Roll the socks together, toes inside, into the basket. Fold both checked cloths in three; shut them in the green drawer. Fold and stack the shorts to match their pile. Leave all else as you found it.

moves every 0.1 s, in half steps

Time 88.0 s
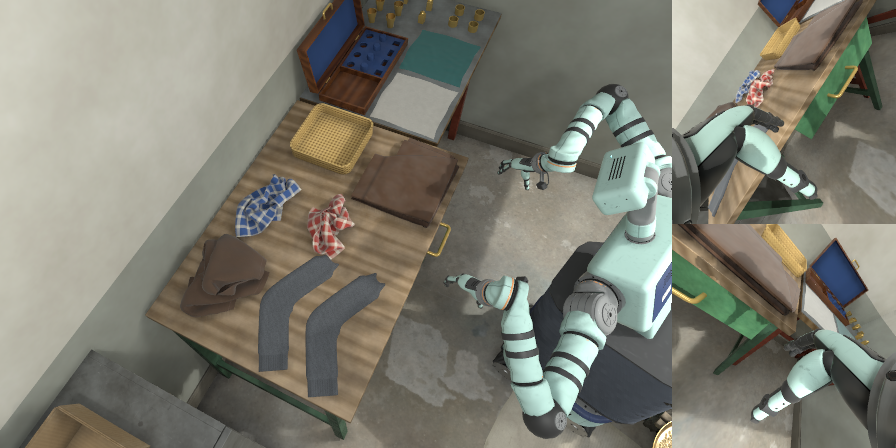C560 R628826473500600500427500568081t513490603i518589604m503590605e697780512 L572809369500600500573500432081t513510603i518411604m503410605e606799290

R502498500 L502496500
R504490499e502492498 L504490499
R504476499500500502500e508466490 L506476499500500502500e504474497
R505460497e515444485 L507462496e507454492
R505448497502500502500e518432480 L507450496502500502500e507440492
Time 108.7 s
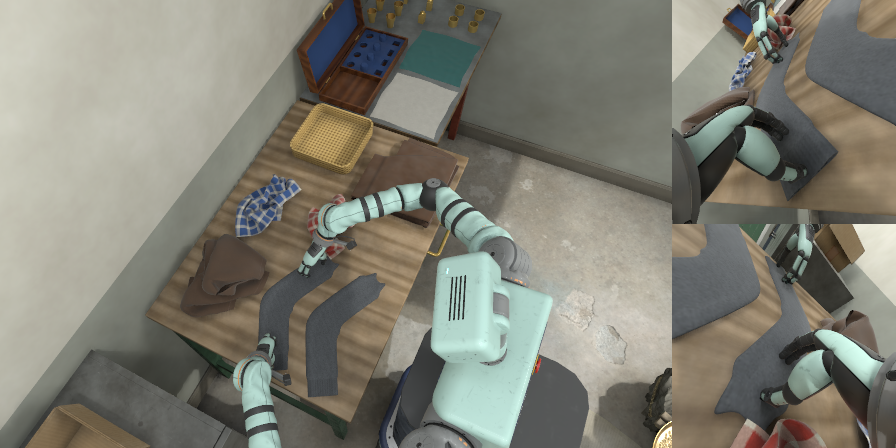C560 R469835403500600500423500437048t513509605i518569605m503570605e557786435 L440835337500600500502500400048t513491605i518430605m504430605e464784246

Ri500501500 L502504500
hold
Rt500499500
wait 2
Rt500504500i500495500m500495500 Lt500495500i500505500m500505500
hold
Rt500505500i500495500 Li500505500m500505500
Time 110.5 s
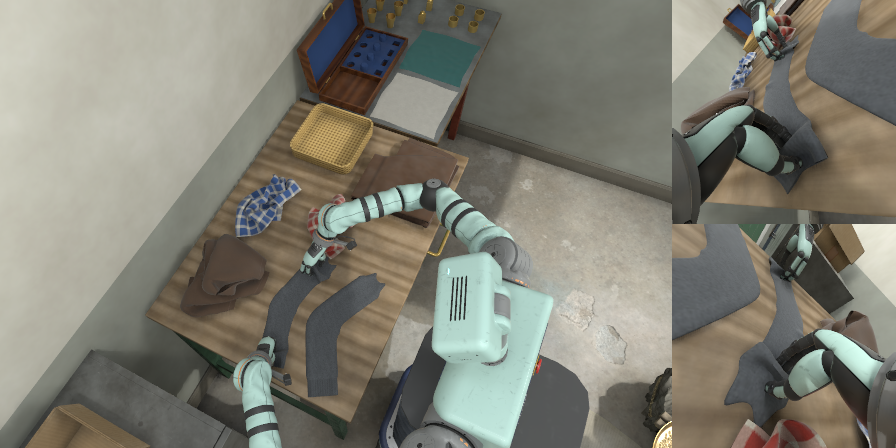C560 R469835403500600500423500437025t512519605i517557606m504556605e556787434 L440835337500600500502500400022t512480605i518444606m504446605e464784246

Rt500506500i500493500m500495500 Lt500494500i500508500m500505500
Rt500506500i500492500m500495500 Lt500494500i500509499m500505500
Rt500506500i500497499m500495500 L502502498t500494500i500503499m500506500
Rt500506500m500495500 Lt500493500m500506500
R502504502t500506500m500495500 L500504498t500493499m500506499
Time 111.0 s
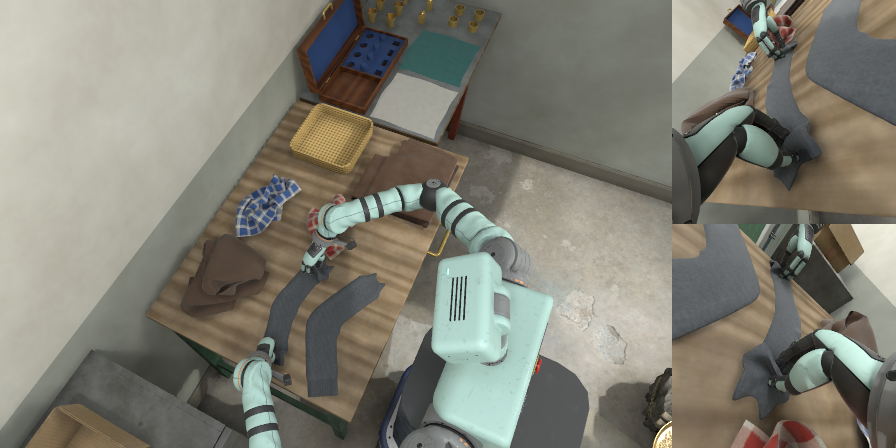C560 R469835402500600500423500437011t512528605i518553606m504549606e556787434 L440835337500600500502500400007t512471605i518449606m504453606e464784246

Rt500506500m500494500 Lt500493499m500507499
Rt500507500m500494500 Lt500493499
Rt500507499m500494499 L502502498m500501499
Rt500508499m500499499 Lt500493500
Rt500508499 L502504498
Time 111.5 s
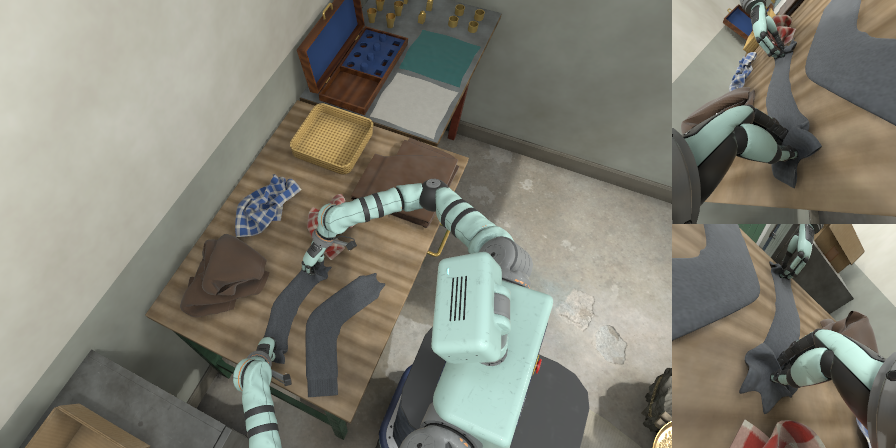C560 R469835402500600500423500437002t512534605i518552605m503546606e556787434 L440835337500600500502500400002t513466606i518449606m503454606e464784246

Rt500506499i500499500m500497499 Lt500494499i500503499m500503499
Rt502514494i500491497m500492497 Lt502483494i499513496m500509497
R502504502t503527486i499482493m501486494 L500504500t503471486i499521492m501513494
Rt505535480i499477490m501484492 Lt505464479i498525488m501516492
Lt505464480
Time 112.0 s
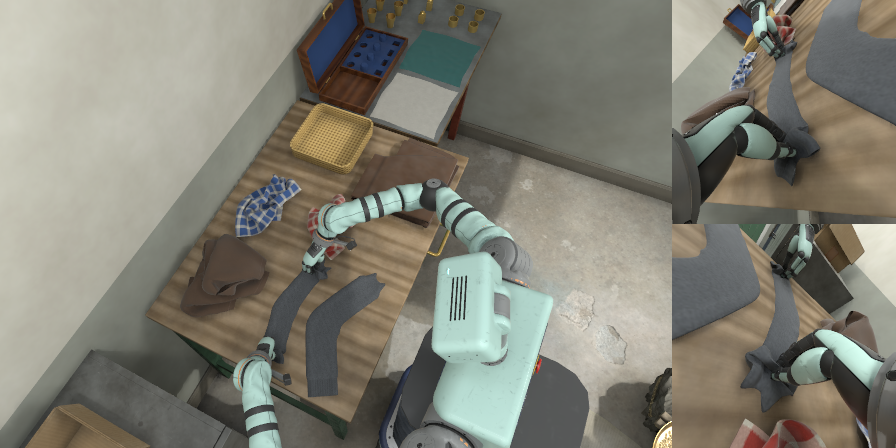C560 R469835403500600500423500437000t513536605i517548605m505545606e556787434 L440835337499600500502500400000t513464605i515451606m505455606e464784246

R502504502
hold
L502506498
hold
hold
L502504498
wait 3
L502506498
hold
hold
L502504498
hold
hold
L502506498
hold
hold
R502496502 L504496497
R502486502 L504486497
R502474500 L504474499
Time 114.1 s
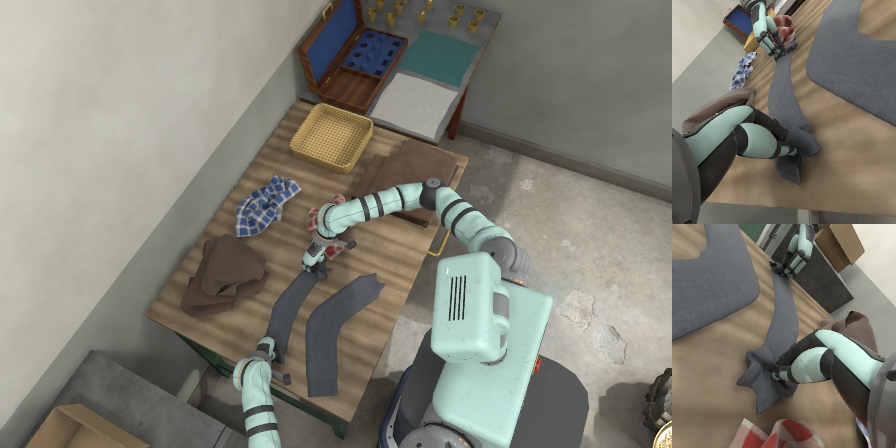C560 R469834403500600500423500437000t513537605i516548605m504544606e556786435 L440834337500600500502500400000t515464605i518451606m505456606e464783246

R505464497 L506464499
R507462496 L508462498
R507464494 L510466498
R512468489 L518468498
R517470484 L523470495
